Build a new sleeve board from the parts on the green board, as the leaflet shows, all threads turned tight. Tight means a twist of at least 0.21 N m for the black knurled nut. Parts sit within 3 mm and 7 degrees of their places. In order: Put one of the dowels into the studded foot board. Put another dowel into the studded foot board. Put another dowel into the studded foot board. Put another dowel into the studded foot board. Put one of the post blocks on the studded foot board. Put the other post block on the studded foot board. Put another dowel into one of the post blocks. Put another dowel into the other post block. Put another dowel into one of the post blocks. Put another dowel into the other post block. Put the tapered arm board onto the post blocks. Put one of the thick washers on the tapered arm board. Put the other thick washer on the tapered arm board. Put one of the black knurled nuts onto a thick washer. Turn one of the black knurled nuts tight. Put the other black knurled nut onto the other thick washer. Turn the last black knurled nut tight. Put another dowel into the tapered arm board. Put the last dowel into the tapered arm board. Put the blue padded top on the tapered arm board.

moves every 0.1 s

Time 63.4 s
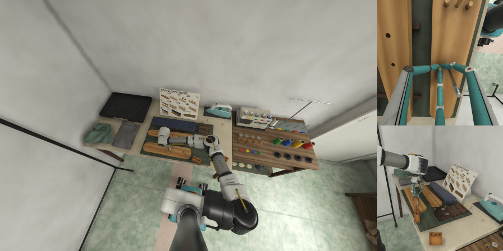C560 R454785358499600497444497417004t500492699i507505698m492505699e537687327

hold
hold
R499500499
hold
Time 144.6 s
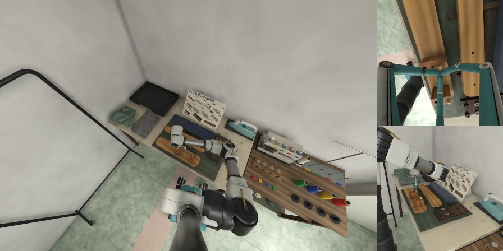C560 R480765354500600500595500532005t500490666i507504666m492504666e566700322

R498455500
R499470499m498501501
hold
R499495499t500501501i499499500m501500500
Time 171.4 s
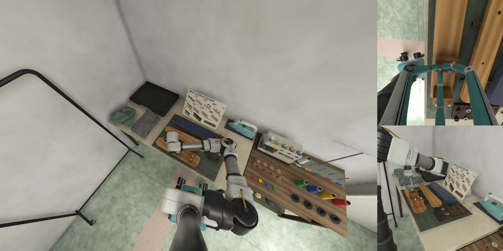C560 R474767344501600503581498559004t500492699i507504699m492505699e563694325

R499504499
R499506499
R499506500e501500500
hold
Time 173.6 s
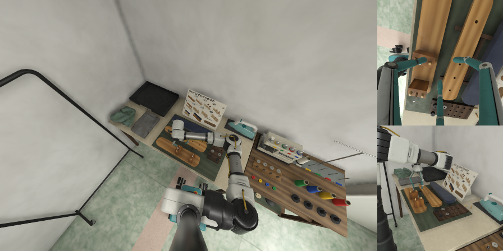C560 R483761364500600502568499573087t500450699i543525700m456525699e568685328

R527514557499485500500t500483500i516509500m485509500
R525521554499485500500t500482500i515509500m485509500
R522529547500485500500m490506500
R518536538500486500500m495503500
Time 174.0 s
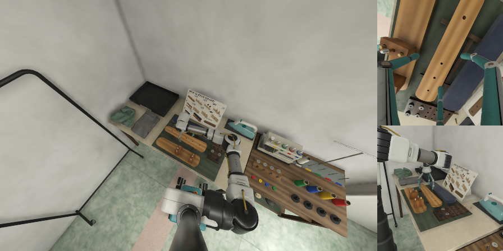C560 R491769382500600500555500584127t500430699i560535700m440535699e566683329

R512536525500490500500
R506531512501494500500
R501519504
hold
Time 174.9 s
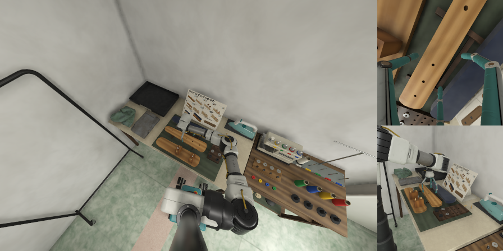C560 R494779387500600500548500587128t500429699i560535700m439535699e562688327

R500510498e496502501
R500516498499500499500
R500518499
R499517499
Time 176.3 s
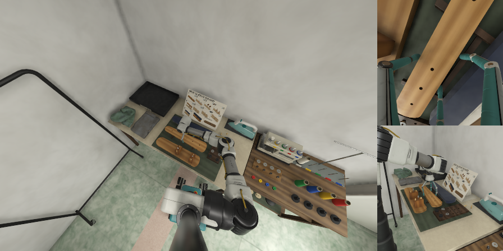C560 R494788387500600500548500587117t500435699i557533700m444533699e559691326

Rt500501501i496497500
Ri496497500m505497500
Ri496498500m505497500
Ri496498500
Rt500499500i496498500m504497500
Ri496498500m504496500
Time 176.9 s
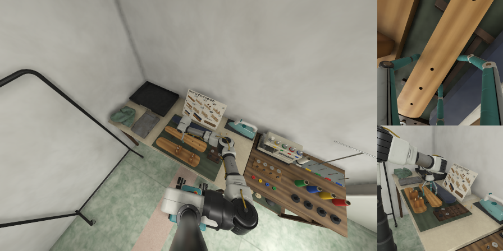C560 R494787387500600500548500587108t500434700i550529700m450530699e559691326

Ri496498500m504496500
Ri496498500m504496500
Ri496497500m504496500
Ri496497500
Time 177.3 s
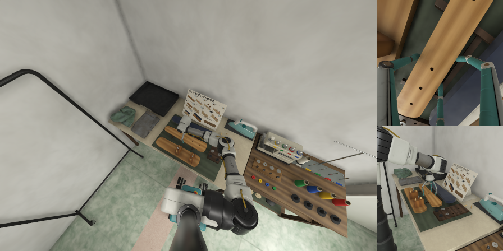C560 R494788387500600500548500588103t500433700i544525700m453529699e559691326

Ri496497500m504496500
Ri496498500
Ri501500500m504496500
Ri501500500
Rt500504500i494496499m505495500
Rt500516500i480488497m519487498
Rt500527499i467480493m532479494
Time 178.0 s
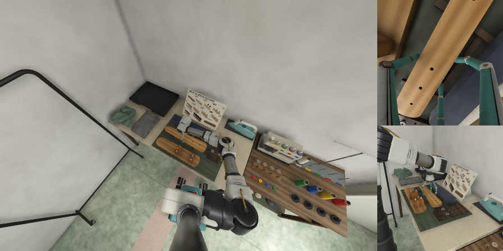C560 R494788387500600500548500588095t500434700i538524699m458528699e559691326

Rt500532498i469478492m533477492
R499494498t500539496i475475492m525475493
R499484499t500538496i485473493m512475495
R499471499t500537497i488471494m507474496
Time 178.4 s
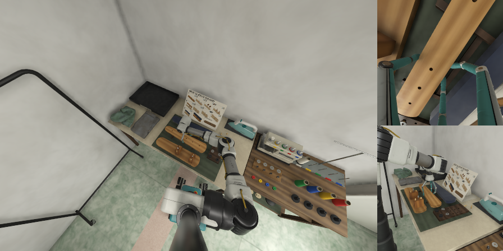C560 R494787386501600499548500588074t500435699i521523697m477524697e560691326

R499456500i491470494m505473496
R497445496t500537497i493469494m505473496e514475507
R495439493500500500500i495469494m505474495e513472508
R492441488i497469494m504475496e512473507
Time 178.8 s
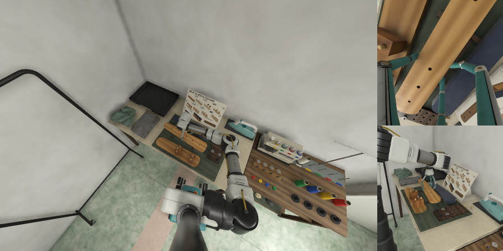C560 R494771386500600500548500587074t500432698i521520697m476521698e565684328

R489448481i498469494m502475496e510477505
R487459477e506482504
R487470477i498471495m500474496
R489481482
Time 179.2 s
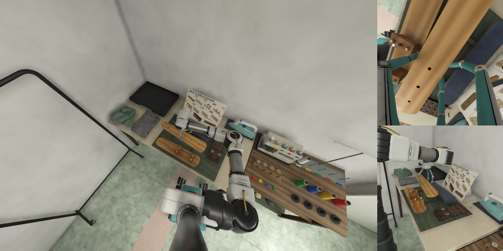C560 R490757379500600501549499587074t500431698i522519698m476520698e568678330

hold
hold
hold
hold
hold
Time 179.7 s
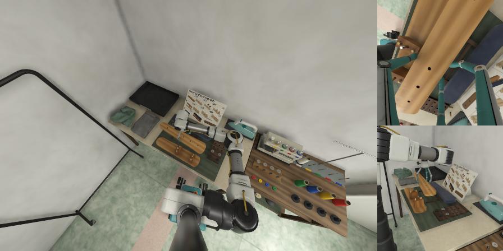C560 R489755377500600500549500587074t500430698i522519698m475519698e568677330

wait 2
R495497492499500500500
R490497484
R484497474499499499500
R481496468498498498500
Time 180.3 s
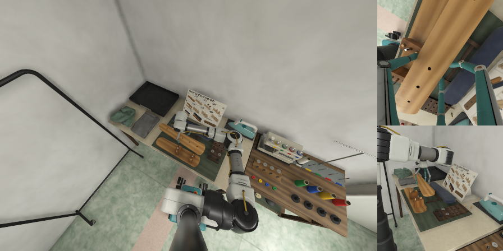C560 R487755373500600500548500588074t500430698i522519698m475519698e567678330

R479497464498498497500
R478498464498498498500
R479500465498499498500e488503501
R481502469e489502501
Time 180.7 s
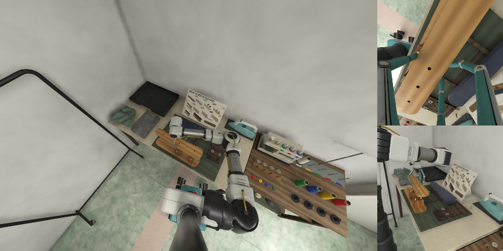C560 R480755361503600498546500589074t500430698i522519698m475519698e564679330

R486506478
R491508486
R496509493499499500500
R498508497
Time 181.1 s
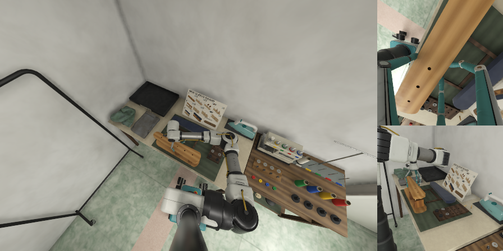C560 R477758355504600498546500589074t500430698i522519698m475519698e562681330

R499508499
R499507499
R499507499
R499506499
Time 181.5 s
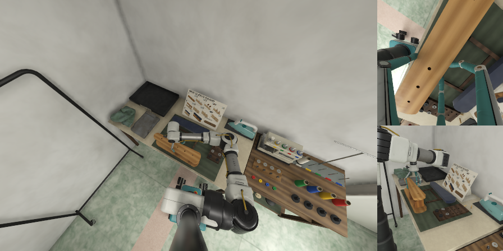C560 R477761355504600497546501589074t500430698i522519698m475519698e562682329

R499506499
R499506499
R499504499
hold
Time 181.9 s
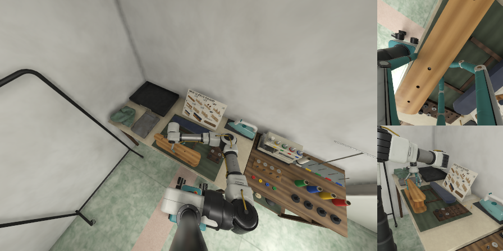C560 R477764355504600497546501589074t500430698i522519698m475519698e561684329

hold
hold
R499499499
R499501499
R499503499
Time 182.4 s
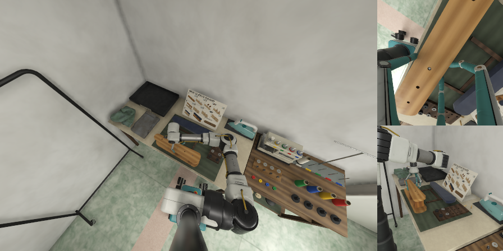C560 R477765355504600497546501589074t500430698i522519698m475519698e561684329

R499503499
hold
hold
hold
R499501499
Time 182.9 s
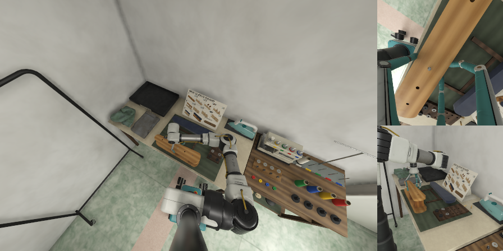C560 R477766355504600497546501589074t500430698i523519698m476519698e561685329

R499505499
R499507499501500501500
R499507499
hold
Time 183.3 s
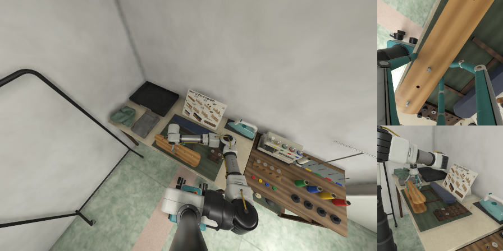C560 R477768355504600498546500589074t500430698i522518698m475519698e561686328

hold
R499501499
hold
hold
R499501499499500499500t500521501i497490499m503492499
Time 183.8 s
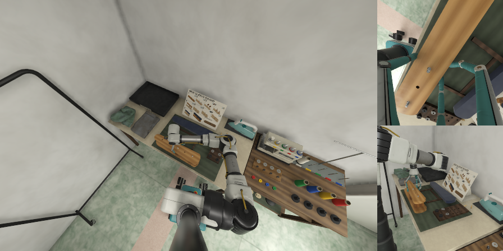C560 R477769356503600499546500589074t500430698i522518697m475519698e561687328

R499500499t500501500i500500501m500500501
Rt500499500i501500500m499500500
Rt500498500i502500500m498500500
Rt500499500i503500500m497500500
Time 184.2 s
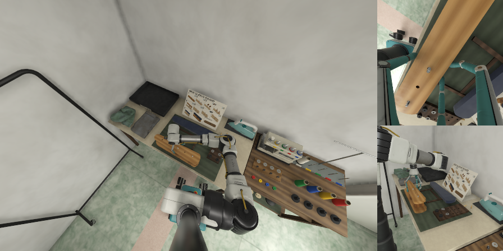C560 R477769356504600498546500589078t500427698i523520698m475521698e560686328

R499498499t500498500i503500500m496500500
R499493499t500495501i514504501m486504501
R499488499t500497501i523507501m478507501
R499483499t500501501i524508501m476509501
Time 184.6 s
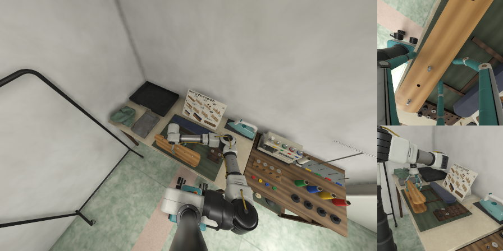C560 R477767355504600498546500589104t500423699i541525699m457526699e561686329

R499481499t500505501m487505501
R499485499t500505500i506503500m496502500
Rt500505500
Rt500505500
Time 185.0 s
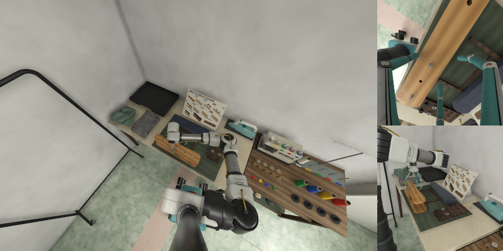C560 R477762355504600498546500589112t500430699i550529699m449529699e561684329

Rt500504500
Rt500504500
Rt500504500
R499499500t500502500i499499500m501499500
R504493499500499500500t500507500i494496500m506496500
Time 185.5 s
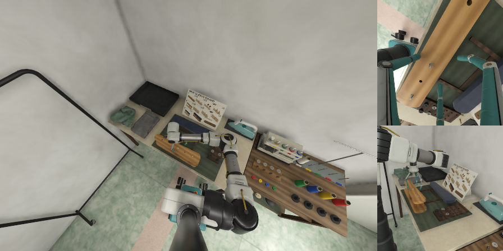C560 R477762355504600498546500589108t500435699i550529699m449529699e561684329

R512484498500497500500t500511500i489494500m511494500e514488502
R529479497500494501500t500513500i489494500m511494500
R546479496500491501500t500513500i489494500m511494500
R561485495500488501500t500513500i490494500m510494500
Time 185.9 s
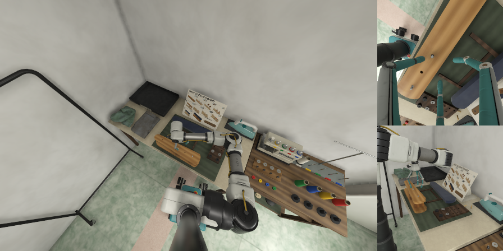C560 R485757355503600498540500592080t500449699i538522699m462522699e571680329

R568491494500487501500t500512500i490494500m510494500
R571497493500486501500t500512500i490494500m510494500e567491478
R571501493500487501500t500512500i491495500m509495500
R570505493500486500500t500511500i496498500m504497500
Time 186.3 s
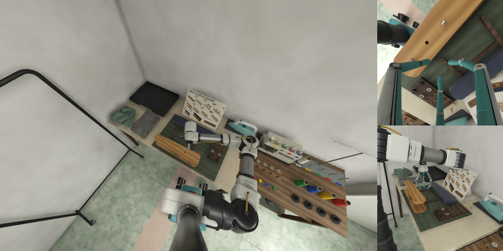C560 R508755354502600499526500597051t500465699i526515699m474515699e593677322

R569508493500486500500t500504500i497498500m503498500
R568512494500486500500t500504500
R568516494500487501500i496497499m505498499e552496460
R566521494500487501500t500500501i500500501m501500500
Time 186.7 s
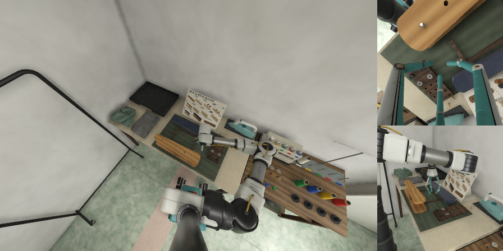C560 R531759352501600500510500600041t500472699i523513699m477513699e611676311

R564527494500487500500t500501500i499499500m502499500
R556535494500487500500t500501500i501501501m498501501
R547543495500487500500
R532544496500489500500t500501500
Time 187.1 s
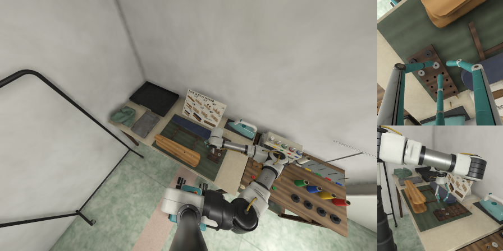C560 R551771351500600500494500600040t500473699i523513700m477513700e623678298

R518540498
R506527499501497500500
R501514499
R498504499
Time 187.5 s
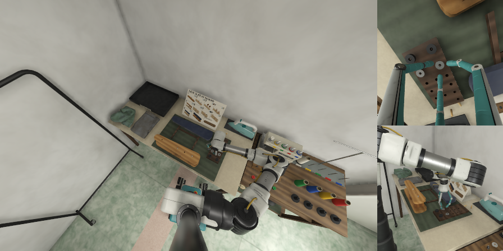C560 R556782350500600500488500599040t500474699i523513700m477514700e624683295

hold
hold
R499505499t500503500i498499500m502498500e500499501
R500510499t500504499i494496498m506496498
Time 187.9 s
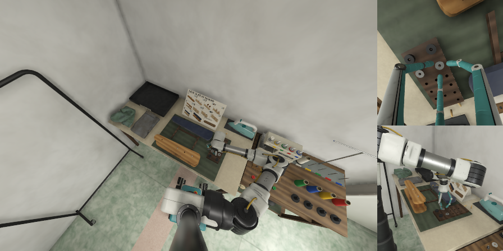C560 R555782350500600500488500599039t500474699i523513700m477513700e624683295

R500513499t500501500i498499500m502499500
R499511500t500500501
R499508499t500499501
hold
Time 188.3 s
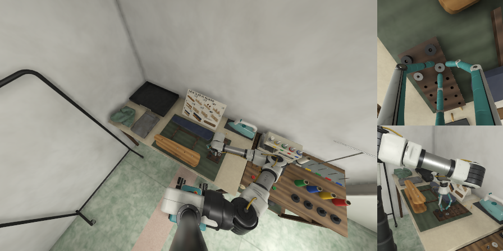C560 R556786350500600500488500599035t500476700i520512700m480512700e623684296

hold
hold
hold
Rt500504500i497498500m503498500
Rt500506500i495497500m505497500
